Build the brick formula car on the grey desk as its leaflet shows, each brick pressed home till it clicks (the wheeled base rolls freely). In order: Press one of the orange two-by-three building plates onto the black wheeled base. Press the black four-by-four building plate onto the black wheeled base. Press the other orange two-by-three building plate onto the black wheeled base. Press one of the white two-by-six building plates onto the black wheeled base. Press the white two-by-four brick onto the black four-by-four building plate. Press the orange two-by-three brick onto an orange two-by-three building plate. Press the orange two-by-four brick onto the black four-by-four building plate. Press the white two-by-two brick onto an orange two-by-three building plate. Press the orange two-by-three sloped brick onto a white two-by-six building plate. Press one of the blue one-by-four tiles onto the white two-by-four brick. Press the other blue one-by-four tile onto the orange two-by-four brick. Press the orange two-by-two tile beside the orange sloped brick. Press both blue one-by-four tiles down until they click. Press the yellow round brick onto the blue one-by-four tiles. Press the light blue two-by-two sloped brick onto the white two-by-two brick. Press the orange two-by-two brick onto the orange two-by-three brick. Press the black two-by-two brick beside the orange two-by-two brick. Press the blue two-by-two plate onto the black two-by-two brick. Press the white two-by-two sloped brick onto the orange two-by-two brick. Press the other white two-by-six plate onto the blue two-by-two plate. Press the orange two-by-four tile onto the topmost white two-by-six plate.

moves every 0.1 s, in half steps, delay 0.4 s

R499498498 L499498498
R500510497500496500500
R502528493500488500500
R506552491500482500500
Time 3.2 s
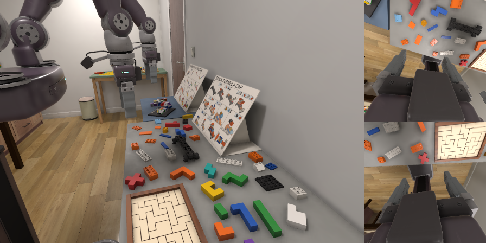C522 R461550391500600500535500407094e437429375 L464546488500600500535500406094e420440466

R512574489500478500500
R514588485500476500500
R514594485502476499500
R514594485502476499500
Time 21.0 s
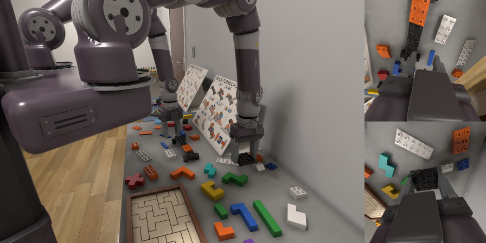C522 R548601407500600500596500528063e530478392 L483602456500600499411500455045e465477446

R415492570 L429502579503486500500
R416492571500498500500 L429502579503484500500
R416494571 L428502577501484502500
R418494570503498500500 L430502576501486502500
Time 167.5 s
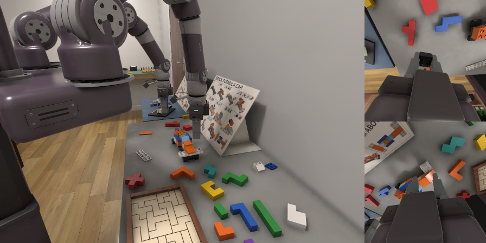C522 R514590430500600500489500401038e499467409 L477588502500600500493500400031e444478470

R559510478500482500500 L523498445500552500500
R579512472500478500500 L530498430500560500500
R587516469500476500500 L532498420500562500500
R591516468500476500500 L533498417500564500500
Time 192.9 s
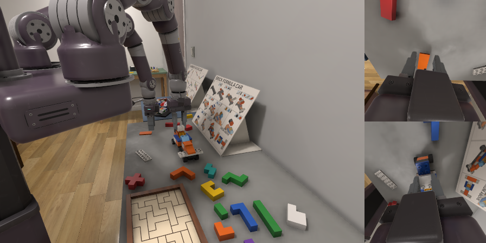C522 R496593458500600500595500531030e484477422 L459608493499600500505500400045e440486473

R498516494
R498524491
R497528490
R496530488
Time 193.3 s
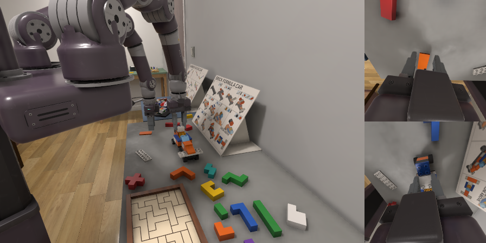C522 R496593458500600500595500531030e484478422 L459608493500600500505500400045e440486473

R498528487
R498516491
R499504496
R499502498
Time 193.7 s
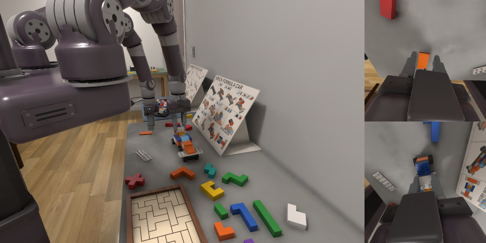C522 R496594458501600501595498531030e484479422 L458608493500600500505500400045e440487473

hold
R498502494
hold
hold
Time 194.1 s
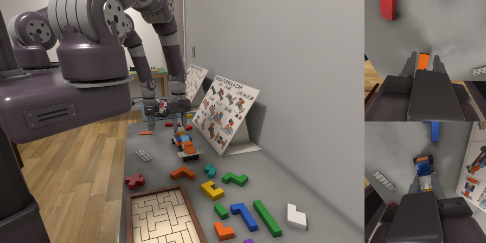C522 R496594458500600500595500531030e484478422 L459608494499600500505500400045e440487473

hold
R499502496498500501510
R499502496498500501508
hold
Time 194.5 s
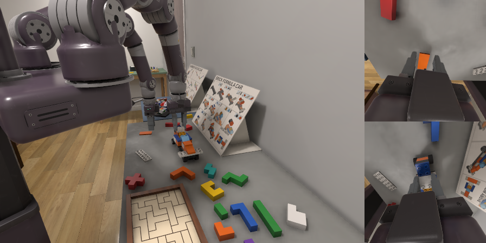C522 R496594458501600501595499531030e483478422 L459608493499600500505500400045e440486473

hold
hold
hold
R499478498
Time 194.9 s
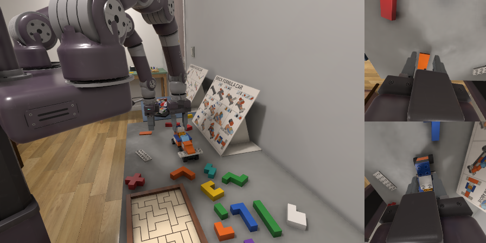C522 R496594458500600500595500531038e484479422 L459608493499600500505500400045e440486473

R493460498
R461460492500496500500
R426470486500490500500
R409480476500486500500
R404492460498484501506
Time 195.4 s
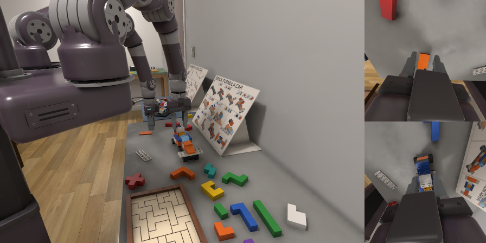C522 R496590458500600500595500531038e483475421 L459608493499600500505500400045e440486473

R412500441498484501500
R424506427501484502500
R440524418501482502500
R457542417498484501500
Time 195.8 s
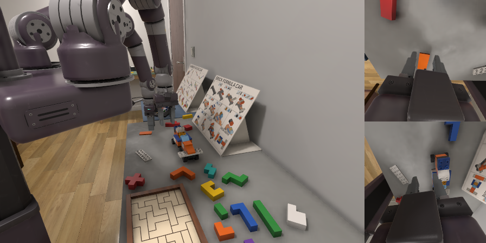C522 R478586453500600500592500540044e471467420 L459608493499600500505500400045e440486473

R474564432498484501500
R485578451500484500500
R494570472500488500500
R497548490
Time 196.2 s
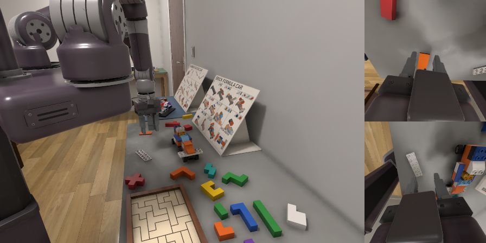C522 R464591436500600500586500551044e463467418 L459608493499600500505500400045e440486473

R499524496
R500508497
Re501504492 Le501502502
hold
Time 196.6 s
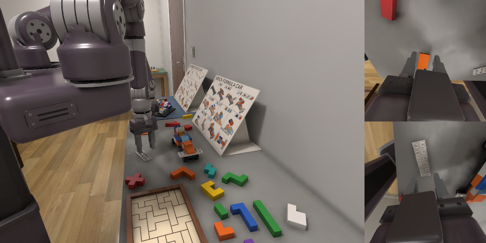C522 R462606430500600499582500558044e462480421 L459608494499600500505500400045e440486473

hold
hold
R498506501
R495514504
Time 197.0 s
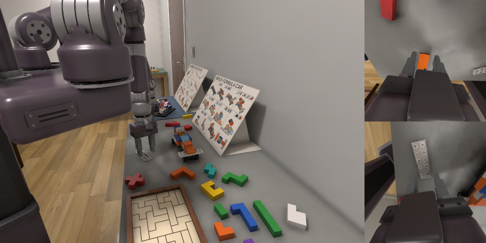C522 R462607430500600500582500558044e462481420 L459608493499600500505500400045e440486473

R497522502
R499528498
R500524497
R500516497
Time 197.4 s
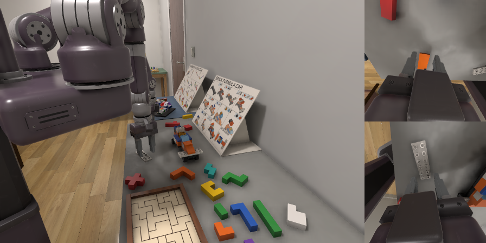C522 R462609431500600500582500558044e461483420 L459608493499600500505500400045e440486473

R499508498e499512488 Le501502502
hold
hold
R500498497
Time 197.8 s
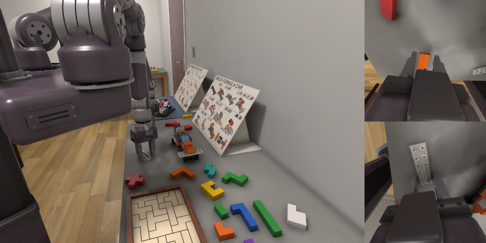C522 R462614431500600500582500558044e461488421 L459608493499600500505500400045e440486473

R502500499500500500460
R502500499500500500460
R500500497500500500469
hold
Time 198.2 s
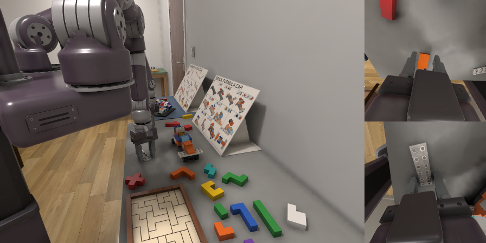C522 R462614431500600500582500558044e461488420 L459608493500600500505500400045e440486473

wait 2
R499480498
R499456498
R501430502500490500500
R506410505500478500500
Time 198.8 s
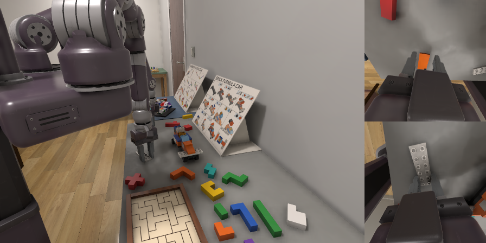C522 R462615431500600500582500558031e461488420 L459608493499600500505500400045e440486473

R519404515500462500500
R535412529500448500500e526426488 Le499502498
R554434544497442500500
R569458561499442498500
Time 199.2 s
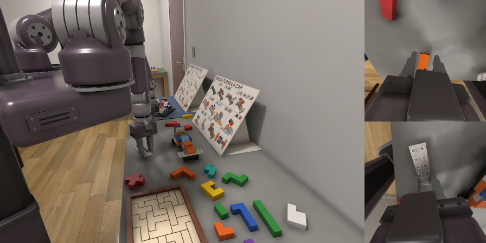C522 R462603431500600500578500562031e462475417 L459608493499600500505500400045e440486473

R576478568500442500500
R579488568500442500500
R578494566502442499500
R578496566502442499500
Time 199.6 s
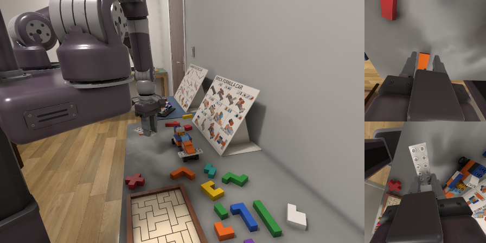C522 R471586439500600499549501587031e469464416 L459608493499600500505500400045e440487473

R578498566502442499500
R572504561503446500500
R550514543503462500500
R527522522502480499500
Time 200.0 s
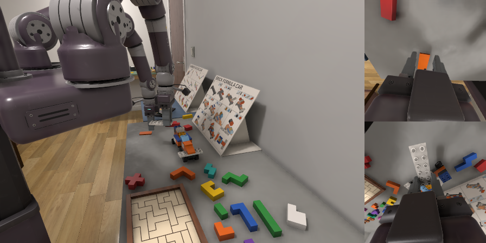C522 R488584454500600499506501600031e479469419 L459608493499600500505500400045e440486473

R512516509
R501506502
hold
R499500498
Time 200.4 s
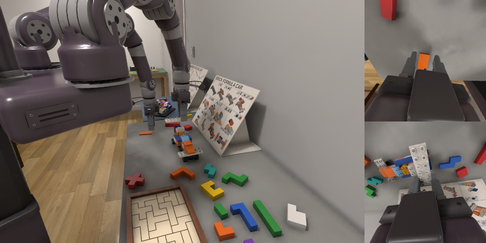C522 R501586466500600499472501596031e485479422 L459608493499600500505500400045e440486473

hold
hold
R499502498 L499506498
R496508498 L497514500
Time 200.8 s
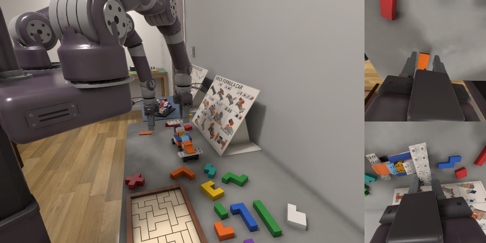C522 R502588467500600499471501596031e485480422 L459608493500600500505500400045e440486473

R498512497 L499522498
R498516497 L499526498
R500512497 L498524497
R500504497 L499516498
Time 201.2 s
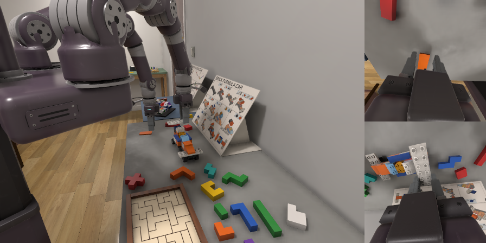C522 R502589467500600499471501596031e485481422 L459609493499600500505500400045e440488473

L500508497
hold
hold
L499498498
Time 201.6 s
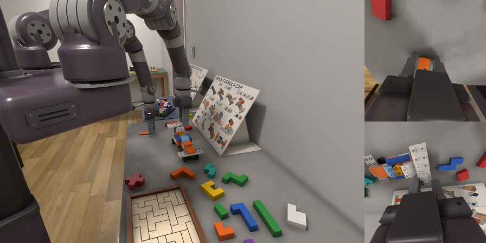C522 R502592467500600499471501596031e485483423 L458615493499600500505500400045e440493473

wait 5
R499500498 L500498497502500499460
R497502500500498500500 L500498497502500499460
R499502498 L499498498500500500467
R499502498
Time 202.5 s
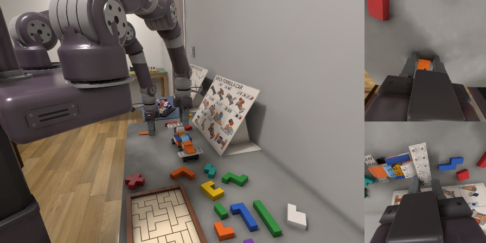C522 R502592467500600499471501596031e485483423 L458615493499600500505500400045e440494473

hold
R498502497
R499506496
R498508494
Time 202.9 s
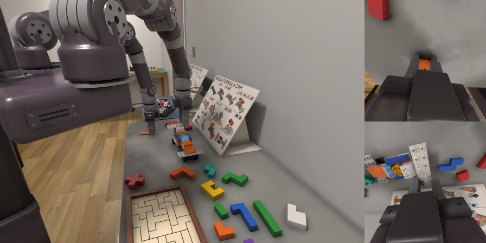C522 R502593467500600499470501595031e485484423 L458615494500600500505500400031e440494473

hold
R499508496
hold
R499508496502500499500
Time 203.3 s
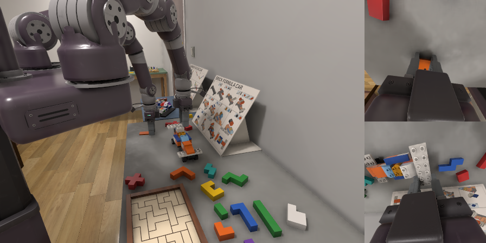C522 R502593467500600500470500595031e485484423 L458615493500600500505500400031e440494473

hold
hold
hold
R499504496
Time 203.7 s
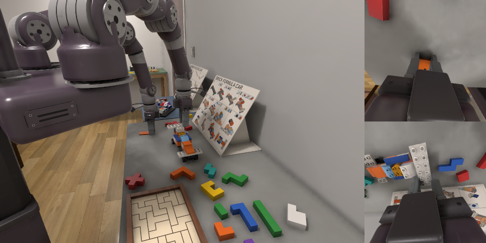C522 R502593467500600500470500595031e485484423 L458615493500600500505500400031e440494473

R499500496499500498510
R499500498499500498508
R499498498
hold
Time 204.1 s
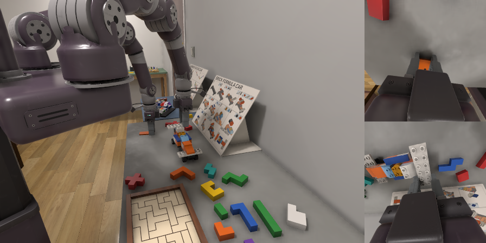C522 R502593467500600500470500596031e486484423 L458615493500600500505500400031e440494473

hold
hold
R499492498
R496484498
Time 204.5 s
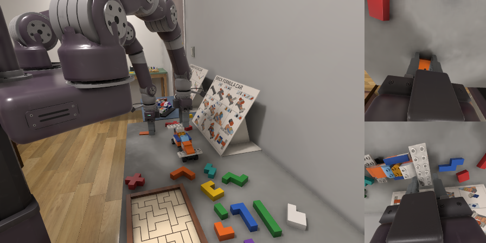C522 R501593467500600499470501596039e485484423 L458615494500600500505500400031e440494473

R488482494
R479486489500500500474
R469492486
R466496488
R474502489
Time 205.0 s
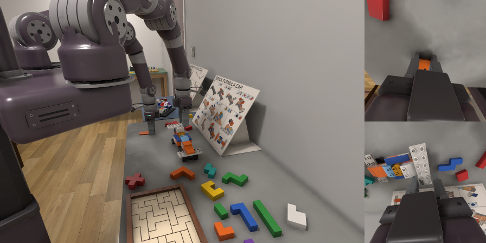C522 R501591467500600500470500596039e485483423 L458615494500600500505500400031e440494473

R488506494
R495512494
R498518494
R497526490
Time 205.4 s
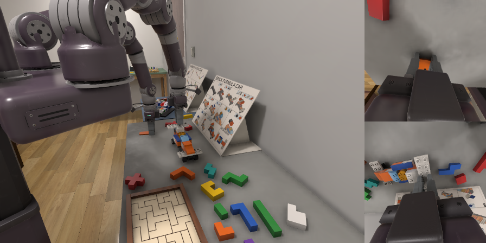C522 R495590464500600500470500596013e481479423 L458615493500600500505500400031e440494473

R499530488
R498530487
R497528490
R500516493
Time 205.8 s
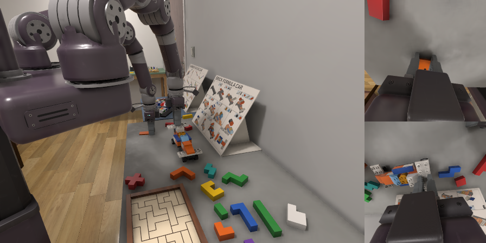C522 R494591464501600500470500596013e481480423 L458615493500600500505500400031e440494473

R499506496
R500502497
hold
hold
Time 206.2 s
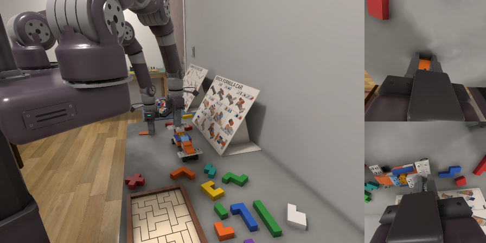C522 R494591464501600500470500596013e481480423 L458615493500600500505500400031e440494473

R504486495 L500478497
R510470490 L504456495
R535468473 L519438485500496500500
R562478456 L537430472500494500500
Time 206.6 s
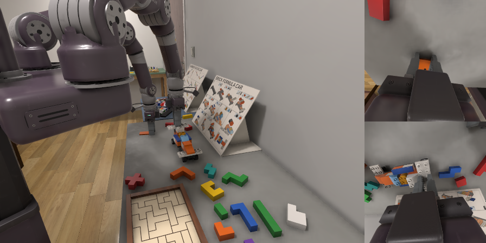C522 R494591464500600500470500595013e481480423 L458615494500600500505500400031e440494473

R579486445 L557438459498492501500
R584492441 L574452449498488501500
R584496441500500500500 L582460446500486500500
R582496443 L583460444499484498500
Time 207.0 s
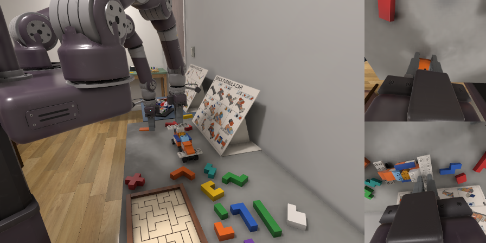C522 R499586460500600500470500595013e486474419 L461605492500600501507501400031e442482470

R579496445 L582462443499484498500
R574496449 L582464443499486498500
R558498461 L579468445499486498500
R538498474 L574476449499486498500
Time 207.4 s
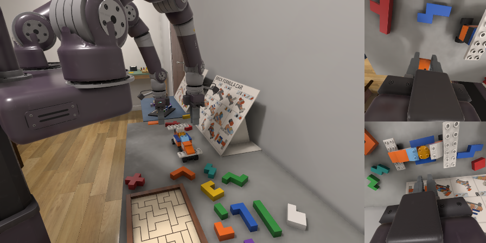C522 R518585448500600500470500596013e498471412 L477595481499600501516501401031e450476459

R518498487 L552494463499492498500
L529512478499496498500
R497498500 L511512492
L500506500
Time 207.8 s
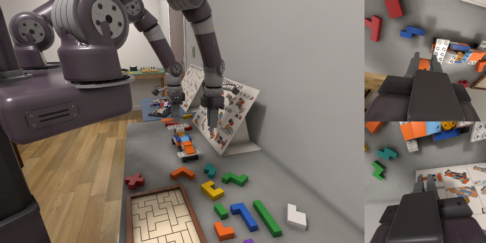C522 R532585438500600500470500595013e506472406 L495588469500600501527501404031e457475449

L496502501500500500500
L497500500
hold
hold
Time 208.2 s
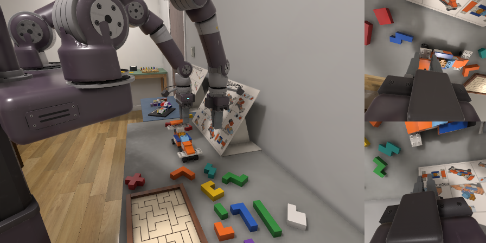C522 R534585437500600500470500595013e506472406 L502589465500600500530500405031e459479447

hold
hold
R496498501 L496498501
hold
